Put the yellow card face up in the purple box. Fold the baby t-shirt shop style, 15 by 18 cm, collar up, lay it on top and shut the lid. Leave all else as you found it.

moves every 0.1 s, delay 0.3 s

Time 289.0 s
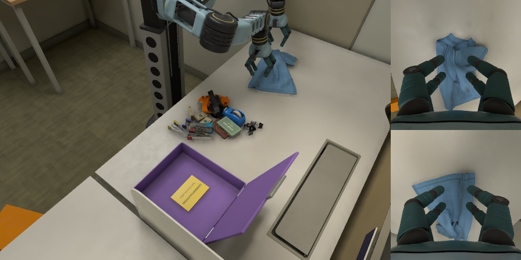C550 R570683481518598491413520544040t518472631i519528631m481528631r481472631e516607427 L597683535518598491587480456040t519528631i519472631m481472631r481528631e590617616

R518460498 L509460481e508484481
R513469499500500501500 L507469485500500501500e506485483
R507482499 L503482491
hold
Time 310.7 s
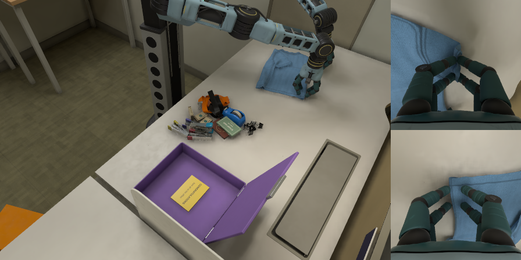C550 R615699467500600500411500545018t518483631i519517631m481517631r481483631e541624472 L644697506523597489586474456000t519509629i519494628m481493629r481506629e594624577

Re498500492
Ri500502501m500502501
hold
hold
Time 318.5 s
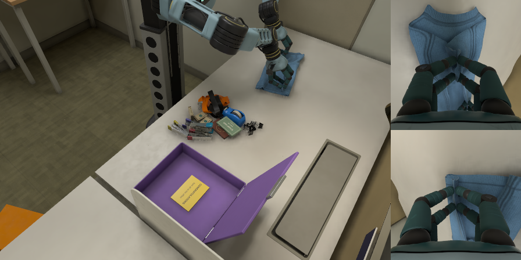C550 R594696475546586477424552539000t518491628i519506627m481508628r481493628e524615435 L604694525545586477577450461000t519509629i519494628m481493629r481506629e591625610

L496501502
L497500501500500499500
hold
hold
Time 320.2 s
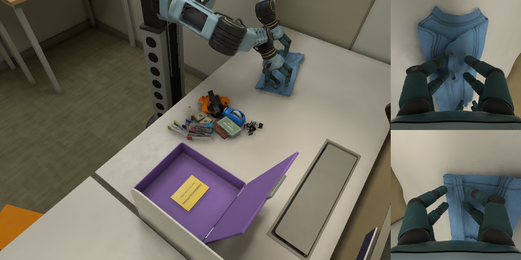C550 R592695475550583475426556538029t518477631i519522631m481522631r481477631e524615434 L601693526546586477577449461029t519522631i519477631m481477631r481523631e591625611

R493485502503500506500 L497485501503500506500
R493485503503500506500 L497484501503500506500e503489499
R495488502 L497488501e502492498
R497494501 Le502493498
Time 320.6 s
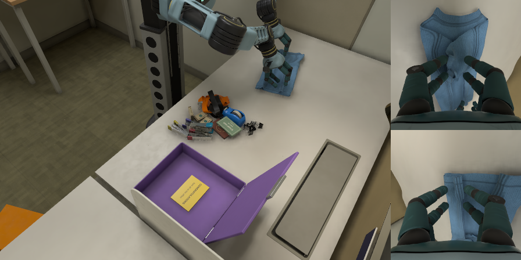C550 R591693476547585476424553539028t518478631i519522631m481522631r481478631e523614434 L601692527543588478578452460028t519522631i519478631m481477631r481523631e591624611

hold
hold
hold
R499493516504499503500t500504500i500495500m500495500r500505500 L510495503502500503500t500496500i500505500m500505500r500495500
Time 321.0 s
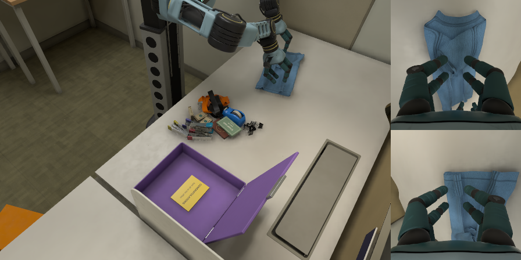C550 R590689477543588478422548540028t518478631i519522631m481522631r481478631e523611433 L600688527538590481581457459028t519522631i519478631m481478631r481523631e592621611

R499487533508498506500 L520490507504500507500
R500483545511498508500t501500500i500499500m500498499r500502499 L529486510505500509500t500496500r500495500
R500482549512497509500t500507498i500488496m500488496r500513496e516497518 L531485511505500510500t500493498i500511496m500511496r500488496
R500481550513497509500t501500500i500499500m500498500r500502500e516498519 L531484511505500510500t500500501i500501500m500501500r500498500
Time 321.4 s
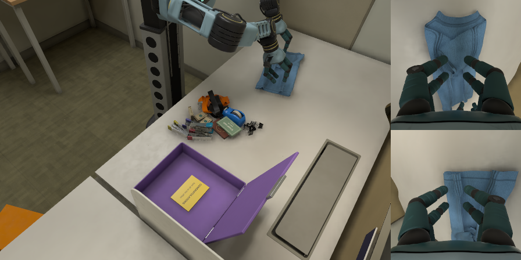C550 R589689478542589479421547540026t518479631i519522631m481521631r481479631e523611433 L600687527537591481581458459026t519521631i519479631m481479631r481522631e592620611

R500481549513497509500t500507498i500488496m500488496r500512496e515499519 L531484510505500510500t500501501r500501501
R499481549513498509500t500499501i500503501m500504501r500495501e514501519 L531484510505500509500t500502501m500496502
R500483548513498508500e515503522 L530486509504500509500
R504491546511498507500i500506502m500507502r500493502 L524493507504500508500r500501500
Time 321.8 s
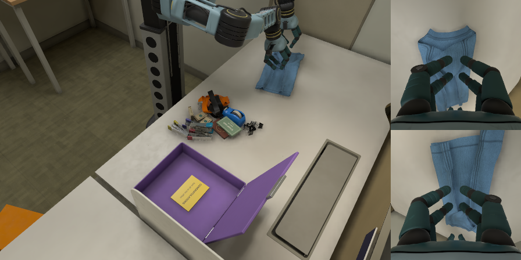C550 R590683494533594493416533543013t519484630i519514629m481513630r481487630e528610439 L611683531526596487585471457012t519515630i519487629m481487629r481513630e592616613

R508500543510499505500 L517501504504500506500
R512507541509499503500 L513507501504500504500
R513510540508499502500 L511510500505500504500
R513510539508499501500 L511510500505499504500
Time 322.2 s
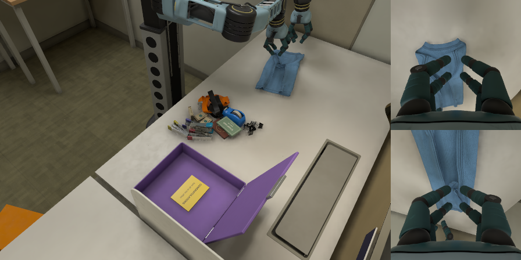C550 R590678511523597507412518545016t519484631i519516630m481516630r481484630e533611446 L621679534515599492588483455017t519517631i519484631m481484631r481516631e592613612

R513510539508500502500 L511511500504499504500
R513510539508500502500 L511511500504500504500
R513510540508500502500 L510511500504500504500
R513510539508500501500 L511510501505500504500
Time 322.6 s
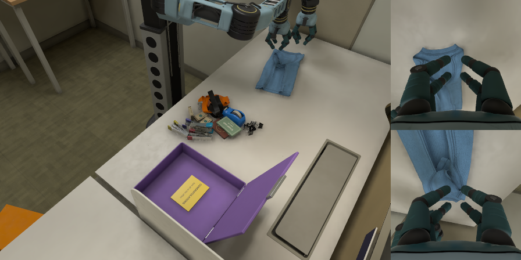C550 R595680525519597517411510545017t519483631i519517631m481517631r481483631e538615456 L625682535509600497589491455018t519517631i519483631m481483631r481517631e594614607

R513510537508500501500 L510510501504500503500
R509507526 L506506500503500502500
L503503500
R500500504501500499500
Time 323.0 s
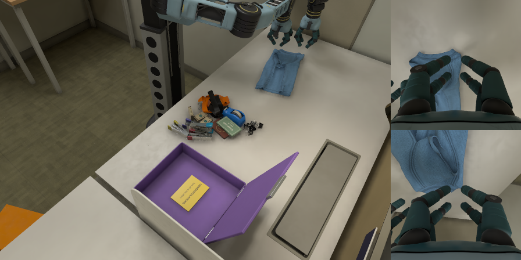C550 R600684539516595526411502545017t519483631i519517631m481517631r481483631e541620468 L630686535504600502589498455018t519517631i519483631m481483631r481517631e595616602

hold
hold
R499500499
R499503499 L499502500501500499500
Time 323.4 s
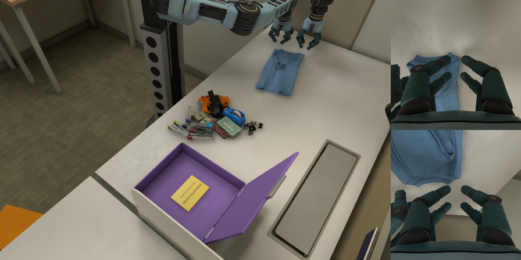C550 R602686546515594530411499545017t519483631i519517631m481517631r481483631e541622475 L632688535502600505589501455018t519517631i519483631m481483631r481517631e596616599

R498509499 L498507499504500498500
R498514499 L498512498506500497500
R498516499 L498514498507500496500
R498517499 L498515498508500495500
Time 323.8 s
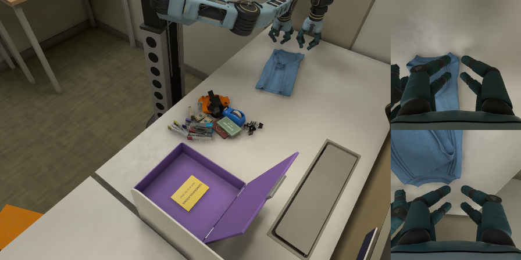C550 R602686546515594530411500545017t519483631i519517631m481517631r481483631e541623475 L632688535502600505589500455018t519517631i519483631m481483631r481517631e596616599

R498517499 L497516498508500496500
R497514499 L498513499506500496500
R498508499 L498508499504500498500
hold
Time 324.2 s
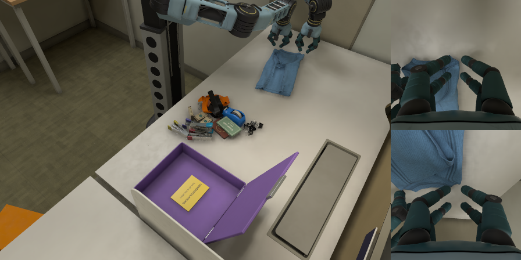C550 R602691546515594530411500545017t519483631i519517631m481517631r481483631e541625476 L632692535506599513589500455018t519517631i519483631m481483631r481517631e596618595

hold
hold
hold
hold
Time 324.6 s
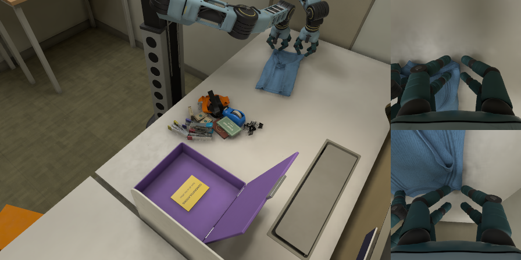C550 R602695546515594530411500545017t519483631i519517631m481517631r481483631e540627476 L631696535509598519589501455018t519517631i519483631m481483631r481517631e596619591

hold
R498498499
hold
hold
R499499499
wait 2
L499499500
R499500500
L499500500
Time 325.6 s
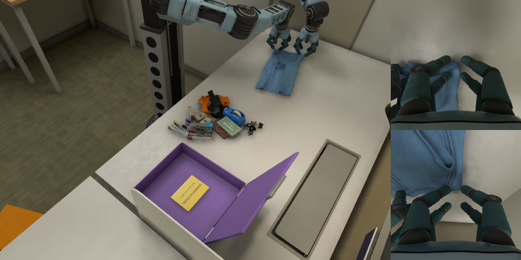C550 R602695546515594530411500545017t519483631i519517631m481517631r481483631e540627476 L631696535509598519589501455018t519517631i519483631m481483631r481517631e596619591

R499501500 L499501500
hold
R498501500 L499501500
L499501500
hold
R499500500
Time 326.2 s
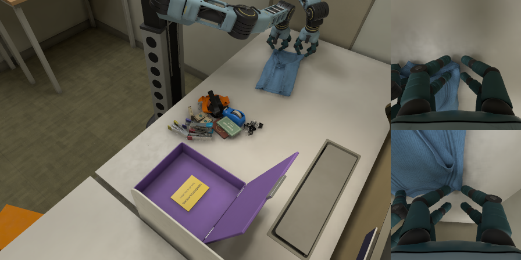C550 R602695546515594530411500545017t519483631i519517631m481517631r481483631e540627476 L631696535509598519589501455018t519517631i519483631m481483631r481517631e596619591

hold
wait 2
L499500500
R498501500 L499501500
R498504500 L498503500
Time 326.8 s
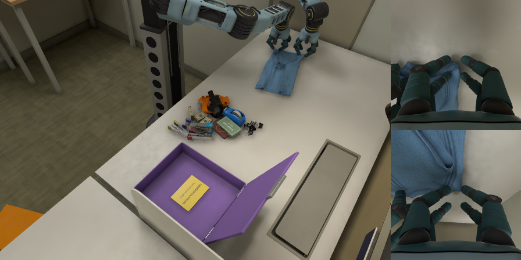C550 R602696546515594530411500545017t519483631i519517631m481517631r481483631e540627477 L632697535509598519589501455018t519517631i519483631m481483631r481517631e596620591

R499506500 L498504500
R499506499 L498505500500500499500
R499506499 L499505500
R499506499 L498505500
R499506500500500499500 L498505500
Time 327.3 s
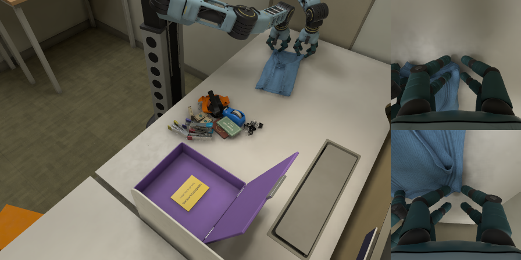C550 R602697546515594530411500545017t519483631i519517631m481517631r481483631e540628477 L631698535509598519589501455018t519517631i519483631m481483631r481517631e596620591

R499499500500500500500 L499499500m500499500
Rt500499501 Lm500498501
Lm500497501
Rt500498501
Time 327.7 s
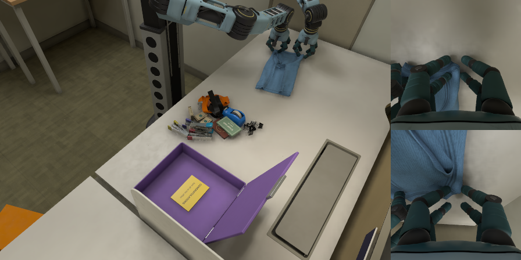C550 R602698546516594530411500545017t518484630i519517631m481517631r481483631e540629478 L631699535510598519589500455018t519517631i519483631m481485630r481517631e596621591

Lm500498501
hold
L499500500m500498501
hold
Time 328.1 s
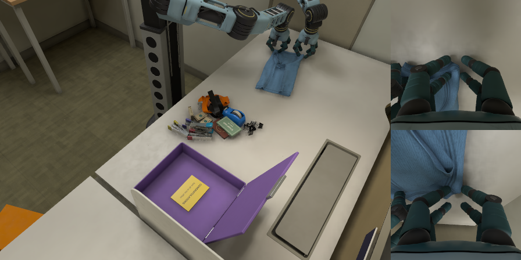C550 R602698546515594530411500545017t518484631i519517631m481517631r481483631e540628477 L631699535509598519589500455018t519517631i519483631m481483631r481517631e596621591

L499501500
R499501500
Rt501498500
L499501500
Rt500499500 Lt500499500i500501500m500501500r500498500
Rt500507498i500490497m500490497r500510497 Lt500494498i500508497m500508497r500491497
Rt500513495i500481492m500481492r500519492 Lt500499500i500501500m500501500r500498500
Rt500516493i500476488m500476488r500524488 L499501500t500493498i500510497m500510497r500490496
Rt500512495i500483491m500483491r500517491 Lt500501501i500498502m500498502r500503501
Rt500507498i500489496m500491497r500509497 L499501500m500497502
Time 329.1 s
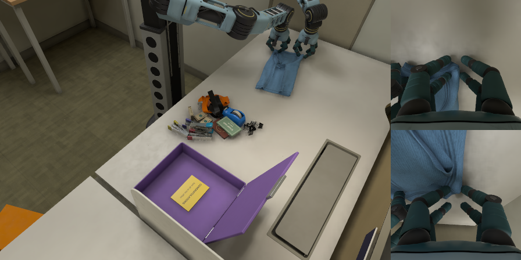C550 R602698546515594530411500545015t519484630i519515630m481515630r481485630e540628478 L631699535509598519589500455014t519515631i519485630m481485630r481514631e596621591

R499500500t500504499i500494498m500496499r500504499 Li500495502m500495502r500506502
Rt500502500i500496499m500498500r500502500 Lm500495502r500503501
R499501500i500498500m500500501r500500501 Lt500501500m500494502
Rt500500501i500500501m500502501r500499501 Lm500494502
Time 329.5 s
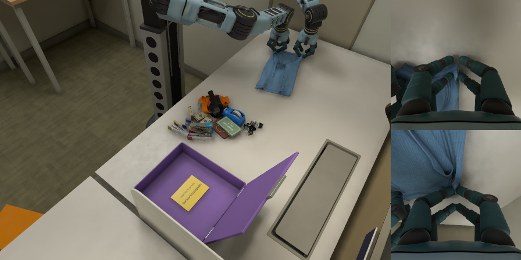C550 R602699546515594530411500545001t519491628i519507628m481506627r481494627e540628478 L631699535509598519589500455010t519513631i519488631m481488630r481512630e596621591

Ri500501501m500502501r500498501 Lm500493503
Rt500499501m500502501r500498501
Ri500501500m500502501r500498501 L499502500t500499500i500502499m500498501r500498500
Rt500498501i500502501m500502501r500497501 Lt500495498i500509497m500507498r500491497
Rt500497501m500502501r500498501 Lt500496500i500504500m500502500r500496500
Rt500503499i500492497m500492497r500508497 L499501500t500496499i500507498m500507498r500493498
Rt500510496i500482492m500483492r500518492 Lt500501501i500498501m500498501r500502501
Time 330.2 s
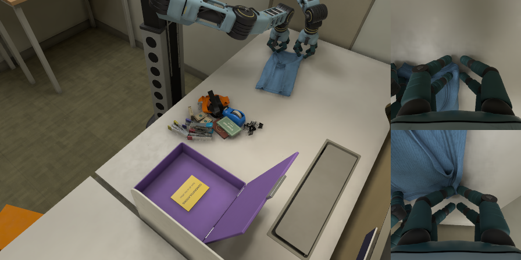C550 R602699546515594530411500545002t519491629i519509630m481509629r481491629e540629478 L631699535509598518589500455013t519515631i519485631m481486631r481515631e596621591

Rt500513494i500478488m500479488r500522488 Lt500495498i500508497m500508497r500491497
Rt500513494 L500501500t500497501i500502501m500502501r500497501
hold
Rm500482490 Lt500498501i500501502m500497501r500502501
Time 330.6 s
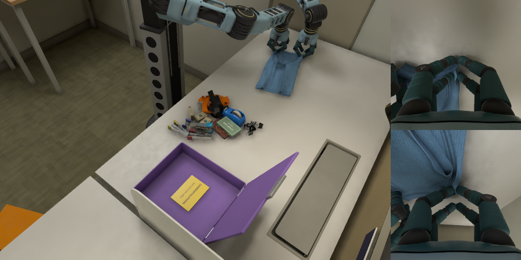C550 R602699546515594530411500545001t519491629i519508629m481506629r481494629e540629478 L631699535509598519589500455003t519511630i519492630m481490630r481510630e596621591

Lt500495500i500503501m500497501
L500501500t500495500i500504500
Lt500494500i500506500
Lt500497499i500504498m500499500r500498499
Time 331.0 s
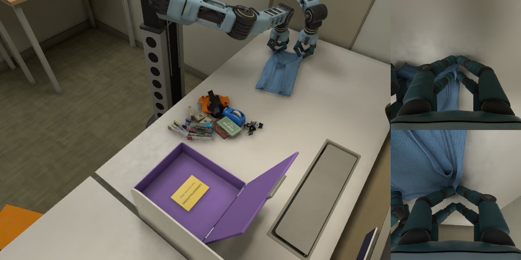C550 R602699546515594530411500545000t519491629i519508629m481506628r481495628e540629478 L631699535509598518589500455000t519508631i519493631m481490630r481509632e596621591

Lt500492496i500513494m500508497r500488495
Lt500485492i500522487m500518492r500479490
Lt500481489i500528482m500524488r500474486
hold
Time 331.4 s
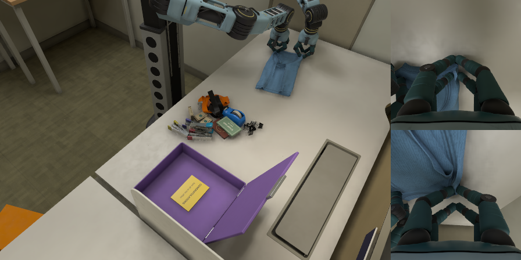C550 R602699546515594530411500545000t519491629i519508629m481506628r481495628e540629478 L631699535509598518589500455000t519506633i519493633m481489630r481510631e596621591

hold
R497485498502499498500 L498485498500500499500
R495469494503499496500 L497469495499500497500
R493457488503500495500 L494457489499500496500
R490455483503500495500 L491455484499500496500m500524487
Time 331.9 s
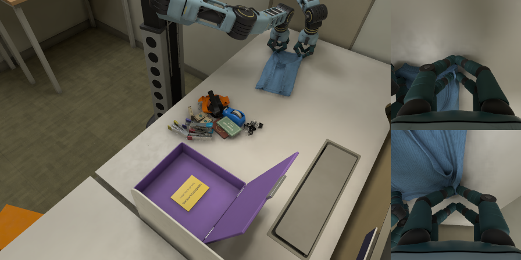C550 R602699546515594530411500545000t519491629i519508629m481506628r481495628e540629478 L631699535509598519589500455000t519504631i519494632m481490630r481507631e596621591

R487457477503500495500 L487457478499500496500
R486462475502499495500 L486463476
R489474480 L490474481500500498500
R493487489501500498500 L494487490
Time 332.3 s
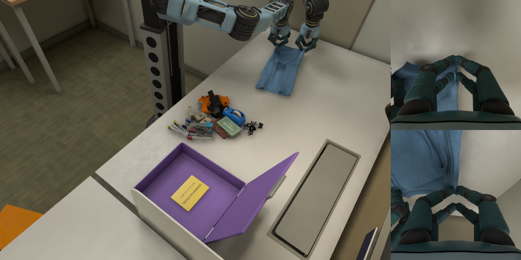C550 R601687543520592533411503545000t519491629i519508629m481506628r481495628e540623468 L630687532513598517589496455000t519504631i519494632m481490630r481507631e596616592

hold
R499499500500500500500
R499499500
hold
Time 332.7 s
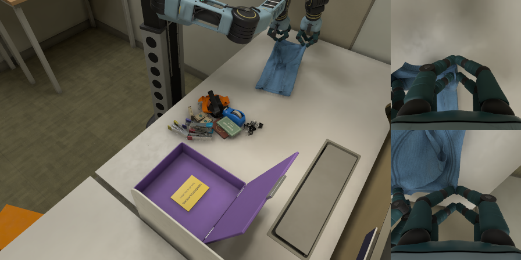C550 R597677536524590535411507545000t519491629i519508629m481506628r481495628e538619457 L627678526516597517589493455000t519504631i519494632m481490630r481507631e597612589

hold
hold
hold
R492490487501500498500 L492489487499500499500
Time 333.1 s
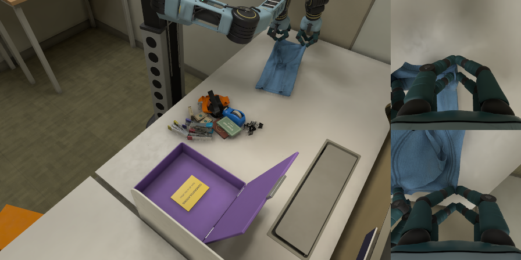C550 R597677536524591535411507545000t519491629i519508629m481506628r481495628e538619456 L627678526516597517589494455000t519504631i519494632m481490630r481507631e597612589

R486481473502500497500 L485480473499500497500
R479476461502500495500 L479475461499500496500
R476478455502500495500 L477477456499500496500
R475482453502499495500 L476482454499500497500r500475485
R475487452502499495500 L476487453499500497500
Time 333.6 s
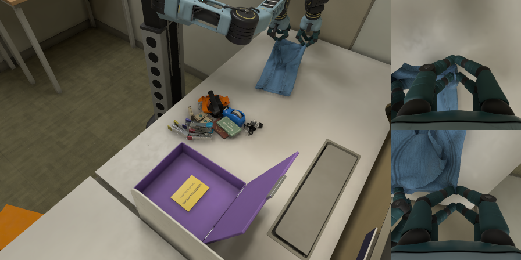C550 R595674533526590536411508545000t519491629i519508629m481506628r481495628e536618452 L625675522517597516589492455000t519504631i519494632m481490630r481507631e597611587

R474494451502499495500 L475492452499500496500
R473499451502499496500 L474498452499500496500
R474504452502499496500 L474503453499500496500
R475509454502499495500e449503469 L475509455498500496500
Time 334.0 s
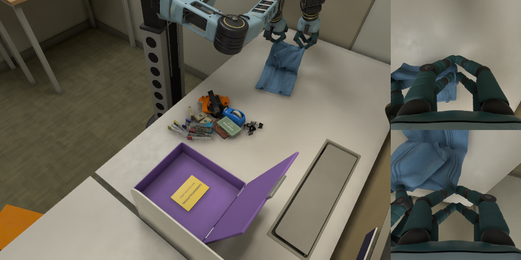C550 R588667517532587538411513545000t519491629i519508629m481506628r481495628e525615435 L618669507521597516589488455000t519504631i519494632m481490630r481507631e596609574

R477515457502499495500e450503474 L477514458498500496500
R478519460502499495500 L479518461498500496500
R480523464502499496500 L481523465498500496500
R482527468502499496500 L483526469498500496500
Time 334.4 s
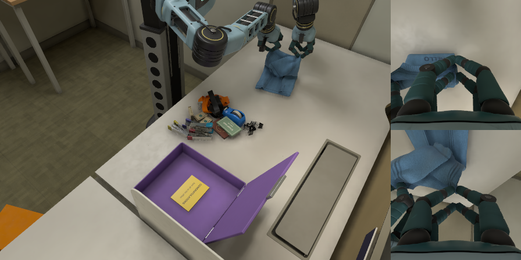C550 R579668501536584541412517544000t519491629i519508629m481506628r481495628e508616422 L609669490525596515588484455000t519504631i519494632m481490630r481507631e591610558

R485531473502499495500 L486530474498500496500
R488533479502499495500 L489533480498500496500
R491535485502499495500 L492535486498500496500
R494534491502499495500 L495534491498500496500
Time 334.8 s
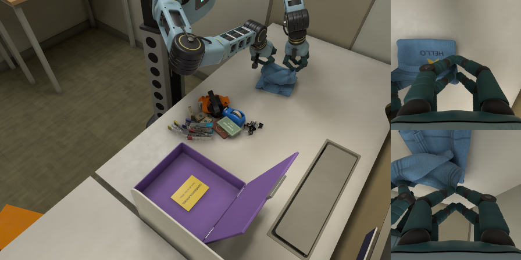C550 R572676488541580544412520544000t519491629i519508629m481506628r481495628e492618416 L603676477529595514587480456000t519504631i519494632m481490630r481507631e583614546

R496524495 L497524496
hold
R498504501 L499503501
hold
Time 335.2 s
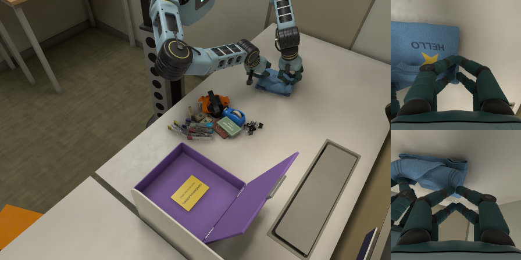C550 R569687481545576547413524543000t519491629i519508629m481506628r481495628e484622416 L599688471533594513587475456000t519504631i519494632m481490630r481507631e576620539

hold
R500499501
hold
L500499502
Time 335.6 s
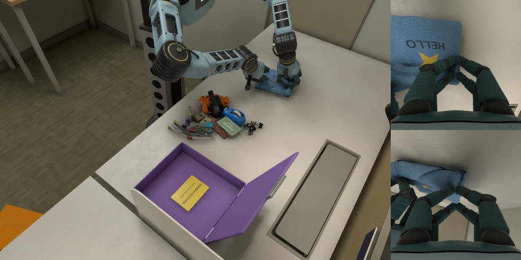C550 R569691481546576547414526543000t519491629i519508629m481506628r481495628e483623416 L599691470534593512586474457000t519504631i519494632m481490630r481507631e574621538

L500499503
hold
L500500503
hold
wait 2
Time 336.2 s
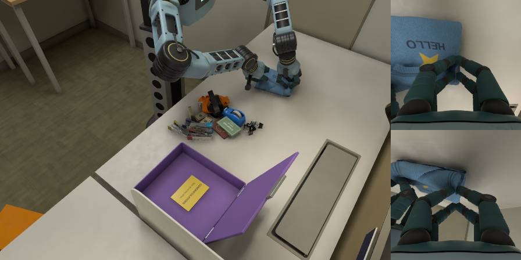C550 R569691481546576547414526543000t519491629i519508629m481506628r481495628e483623416 L599691471534593512586474457000t519504631i519494632m481490630r481507631e575621539

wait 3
R504483512499501500500 L504484511
R510467524e518492501 L509469521
R516458536e530491504 L516459533
R520460543499500500500 L520459542
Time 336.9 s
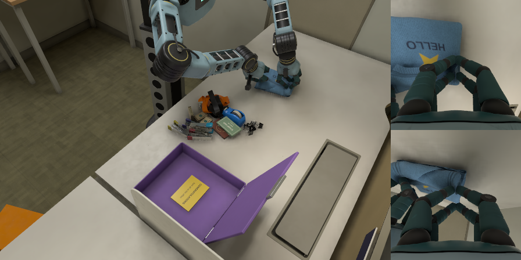C550 R569691481546576547414526543000t519491629i519508629m481506628r481495628e483623416 L599691471534593512586474457000t519504631i519494632m481490630r481507631e575621539

R523465548 L523464548
R524470551 L524469551
R526477554 L526477555
R527484556e554503530 L528484557
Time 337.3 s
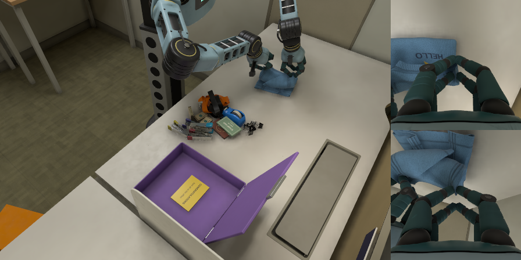C550 R573679490546576546414526544000t519491629i519508629m481506628r481495628e491621417 L604680480534593511586473457000t519504631i519494632m481490630r481507631e585615549

R526492555e551504534 L527492556
R523498550e543505534 L524498551
R518504540e532508530 L519503541501500500500
R513506528e522507523 L513506529
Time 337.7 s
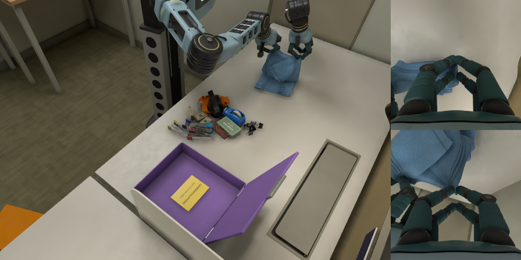C550 R583671508546577545414526544000t519491629i519508629m481506628r481495628e509622424 L613672497534593511586473457000t519504631i519494632m481490630r481507631e594610567

R503504510 L504504510
R495501492 L495501493
R487500476 L487499476
R482502467 L482501467
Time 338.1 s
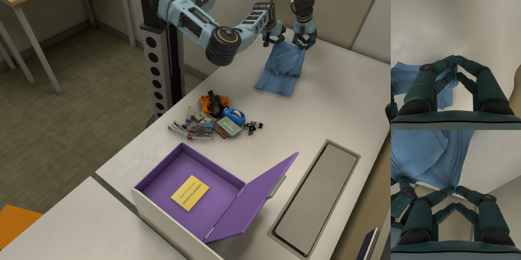C550 R590671523546577545414526544000t519491629i519508629m481506628r481495628e522624435 L620672512534593511586474456000t519504631i519494632m481490630r481507631e597609581

R481507464 L480506463
R481513464e468499477 L480512464
R482519467e469500480 L482518467
R483524469e471502484 L483524470
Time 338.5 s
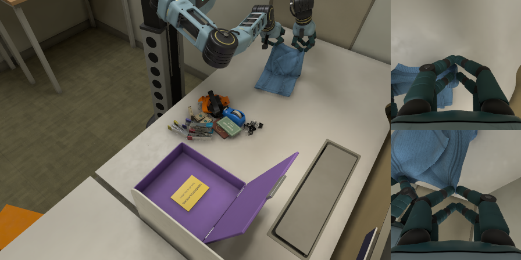C550 R587671518546576546414526544000t519491629i519508629m481506628r481495628e517624431 L618673507534593512586474456000t519504631i519494632m481490630r481507631e596610576

R485528474e475505488 L486528474
R488530478 L488530478
R491531483 L490530483
R493528487 L492528488
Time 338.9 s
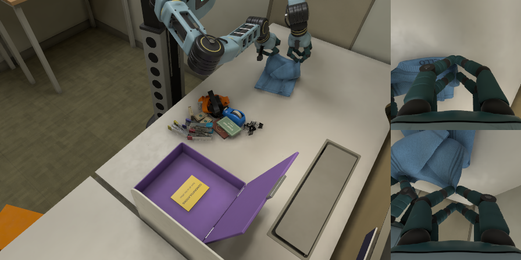C550 R581677506546576546414526544000t519491629i519508629m481506628r481495628e506624423 L612678495534593512586474456000t519504631i519494632m481490630r481507631e593613564

R495520493 L495519493
hold
hold
hold
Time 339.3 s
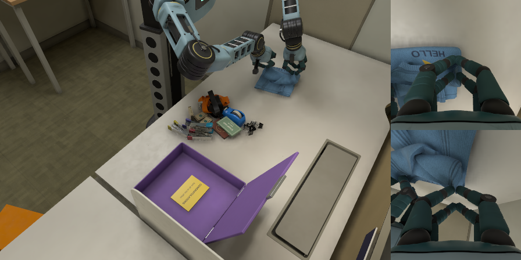C550 R578688499546576546414526544000t519491629i519508629m481506628r481495628e500627421 L608689488534593512586474456000t519504631i519494632m481490630r481507631e588619556

hold
hold
hold
R500499502
R501499503
